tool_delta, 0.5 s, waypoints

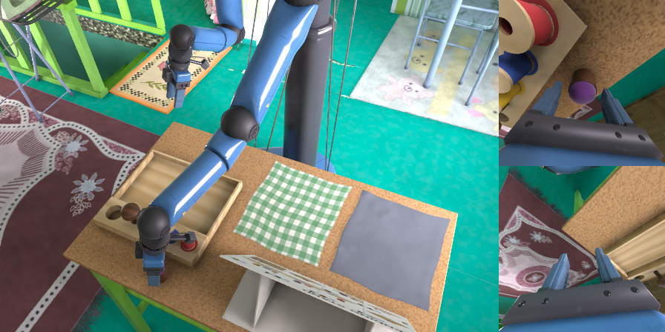R -289 911 1062, -25 95 -15, 52 0 -86, 50. L -292 1007 497, -20 98 -1, 8 1 -100, 73. Base. Camera 1056, -3 77 64, 100 4 0

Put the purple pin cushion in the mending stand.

R500500500500500500500 L501500502500500500460 B500500500
